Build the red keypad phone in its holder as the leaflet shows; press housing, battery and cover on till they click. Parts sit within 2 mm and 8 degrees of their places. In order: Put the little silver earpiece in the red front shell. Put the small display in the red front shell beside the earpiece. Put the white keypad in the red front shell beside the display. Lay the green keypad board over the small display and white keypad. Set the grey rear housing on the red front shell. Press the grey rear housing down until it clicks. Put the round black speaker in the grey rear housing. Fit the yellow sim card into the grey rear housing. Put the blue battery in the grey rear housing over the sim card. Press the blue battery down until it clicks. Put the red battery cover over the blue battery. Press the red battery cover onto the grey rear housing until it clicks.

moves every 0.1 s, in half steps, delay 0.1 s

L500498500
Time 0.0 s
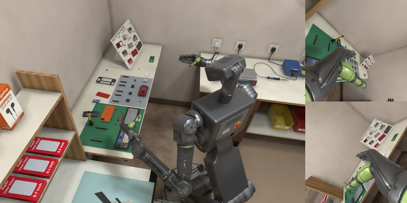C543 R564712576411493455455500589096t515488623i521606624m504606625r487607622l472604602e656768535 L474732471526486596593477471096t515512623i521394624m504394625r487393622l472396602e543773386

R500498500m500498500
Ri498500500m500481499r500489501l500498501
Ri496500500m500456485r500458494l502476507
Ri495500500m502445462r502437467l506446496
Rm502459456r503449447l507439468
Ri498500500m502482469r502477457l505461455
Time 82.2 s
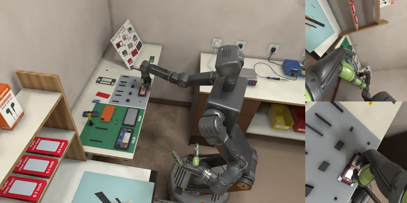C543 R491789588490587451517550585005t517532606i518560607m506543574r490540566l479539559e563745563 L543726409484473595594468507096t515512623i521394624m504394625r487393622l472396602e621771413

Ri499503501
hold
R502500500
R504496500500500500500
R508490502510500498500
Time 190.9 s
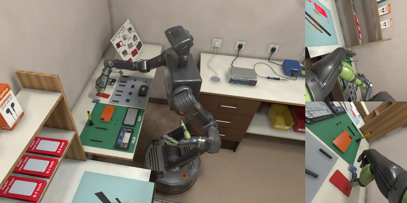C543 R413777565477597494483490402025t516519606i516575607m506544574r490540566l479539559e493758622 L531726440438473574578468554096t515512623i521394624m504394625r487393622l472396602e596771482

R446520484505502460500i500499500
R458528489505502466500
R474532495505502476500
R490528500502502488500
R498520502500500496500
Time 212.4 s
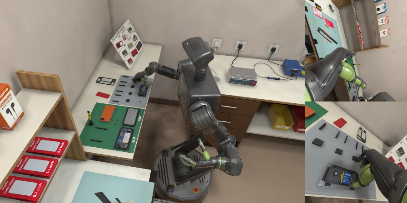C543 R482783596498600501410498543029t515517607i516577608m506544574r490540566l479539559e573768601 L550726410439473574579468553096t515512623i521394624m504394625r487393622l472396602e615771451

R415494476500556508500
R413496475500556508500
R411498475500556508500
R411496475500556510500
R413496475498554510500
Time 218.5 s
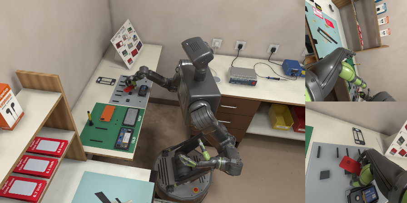C543 R469783586491599488424501565025t516519607i516575608m506544569r490541561l478540555e550778587 L550726410439473574579468553096t515512623i521394624m504394625r487393622l472396602e615771451

R582504510494446502500
R572508508494452502500
R556510508496460504500
R538512505496472502500
R522514503498484500500
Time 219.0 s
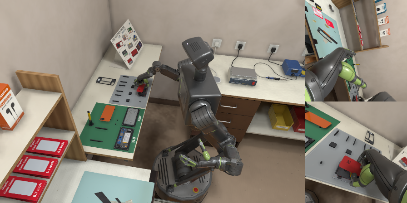C543 R489784589495598481403500525025t516519607i516575608m506544569r490541561l478540555e580772594 L550726410439473574579468553096t515512623i521394624m504394625r487393622l472396602e615771451

R510514502498492500500
R502510500
R500506498
hold
hold
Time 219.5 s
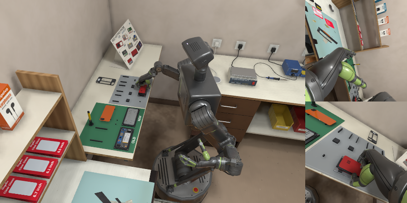C543 R491787589496598479402500520025t516519607i516575608m506544569r490541561l478540555e585771593 L550726410439473574579468553096t515512623i521394624m504394625r487393622l472396602e615771451

R498500500
hold
hold
hold
R498502500502498504500
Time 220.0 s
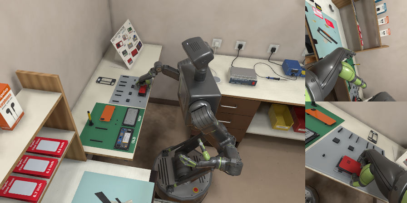C543 R491787589496598479402500520025t516519607i516575608m506544569r490541561l478540555e585771593 L550726410439473574579468553096t515512623i521394624m504394625r487393622l472396602e615771451

R498504500504498508500
R498506498504498506500
R496508498502498504500
R496508498
hold
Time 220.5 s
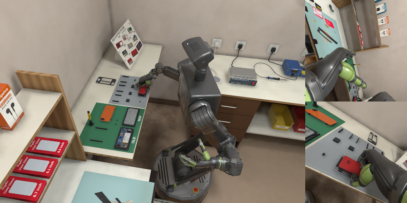C543 R491789589492598481402495518025t516519606i516575608m506544569r490541561l478540555e588771591 L550726410439473574579468553096t515512623i521394624m504394625r487393622l472396602e615771451

hold
R496504498
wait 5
R496500498
R496498498498502502500
hold
hold
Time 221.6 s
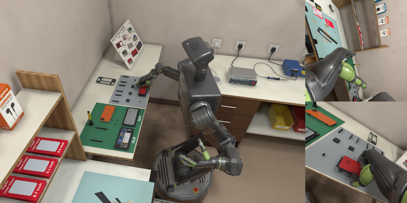C543 R491789589491598481402495519025t516519606i516574608m506544569r490541561l478540555e588771591 L550726410439473574579468553096t515512623i521394624m504394625r487393622l472396602e615771451

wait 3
Rt500502499i501498499
Rt499500500i500499500
Rt499498501i500502500
Rt499496501i499504500
hold
Rt500498501
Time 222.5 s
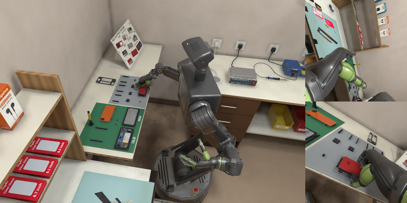C543 R490788589491598481402495519029t515517607i516577608m506544569r490541561l478540555e588771590 L550726410439473574579468553096t515512623i521394624m504394625r487393622l472396602e615771451

Rt501498501
hold
hold
Rt500497501
hold
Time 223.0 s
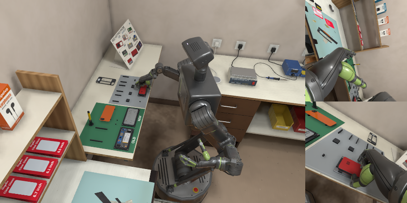C543 R490788589491598481402495519030t516516607i516578608m506544569r490541561l478540555e588771591 L550726410439473574579468553096t515512623i521394624m504394625r487393622l472396602e615771451

hold
R500502498
Rt501497501
R498502498504500498500
R498500498508500496500
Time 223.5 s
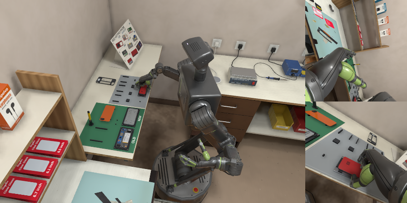C543 R490788589491598482402495519031t516515608i516578608m506544569r490541561l478540555e587771591 L550726410439473574579468553096t515512623i521394624m504394625r487393622l472396602e615771451

R498500496516502492500t500499501
R498500494524502489500t500502499m500500503r500500502l500500502
R498498496524502489500m500500504
R498498498516502492500m500500504
R498498498508500496500m500500503r500500502l500500502
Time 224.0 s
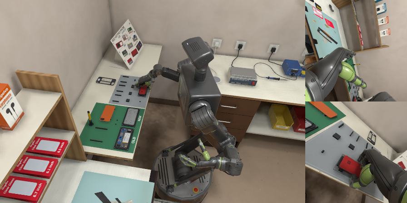C543 R491788589499600499402499520031t516515608i516578608m506544572r490541563l478540557e583771594 L550726410439473574579468553096t515512623i521394624m504394625r487393622l472396602e615771451

Rr500500502
R498500500r500500502
Rl501500501
Rr500499501
Rr500499501l501499501
Rt500501500i500499500
Rt501511499i501489500
Rt499502500i500498500
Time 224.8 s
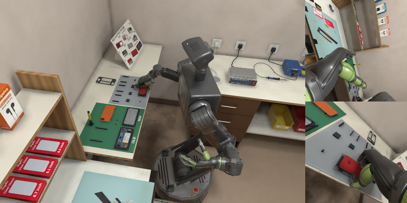C543 R491789589500600500402500520030t516515607i516578608m506544574r490540566l479539559e583771594 L550726410439473574579468553096t515512623i521394624m504394625r487393622l472396602e615771451

Rt500498500i501496500
Rt500502498i501497498
Rt501506498i501494498m500500498r500500498l500500498
R498500500t500506498i500496498m500500497r500500497
Rt500506499i500496499m500500497l501500497
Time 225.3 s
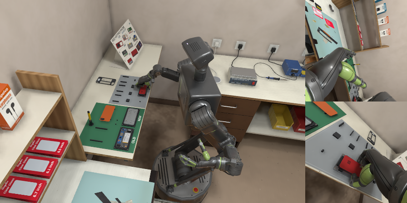C543 R491789589500600500402500520025t516518607i517572607m506544574r490540565l479539559e583771594 L550726410439473574579468553096t515512623i521394624m504394625r487393622l472396602e615771451

R496500500t500507499i500497500m500500497r500500497
R496504500t501507499i501496500m500500497r500500497l501500498
R496506500t501509498i501495499m500500497r500500497l500500498
Rm500500497r500500497l500500498
Rt501509498m500500497l500500498
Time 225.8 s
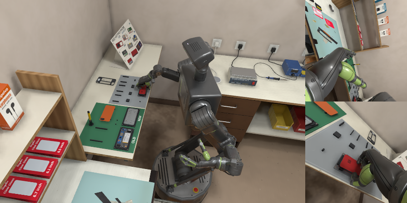C543 R491789589500600500402500520019t516521607i518566606m506544568r490540561l479539555e583771594 L550726410439473574579468553096t515512623i521394624m504394625r487393622l472396602e615771451

R496500500m500500497r500501498l500501498
Ri500499500m500500497r500501498l500501498
Rm500501498
Rm500501498r499501498l500501499
Rl500501499
